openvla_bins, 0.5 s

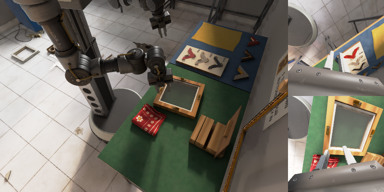R 98 -31 813, 25 57 78, 97 -13 -21, 44. L 118 -373 988, 28 52 81, 94 -33 -12, 16. Base. Camera 741, -5 -58 -81

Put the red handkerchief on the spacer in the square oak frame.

81 185 90 106 58 54 102 128 128 128 128 128 128 39 128 128 128
